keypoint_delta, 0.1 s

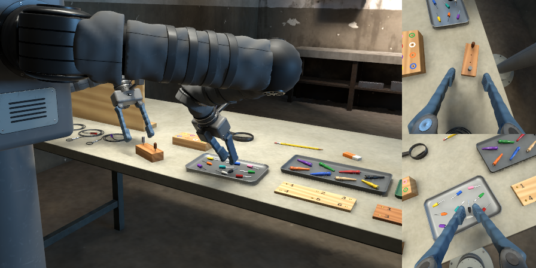R 90 416 1111, 40 82 41, 71 0 -70, 18. L -201 415 1305, 35 82 -45, -79 0 -61, 71. Camera 1275, 1 30 95, 100 -2 0

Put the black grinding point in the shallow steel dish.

R481457482472500527529500471 L486454518500500500500500500
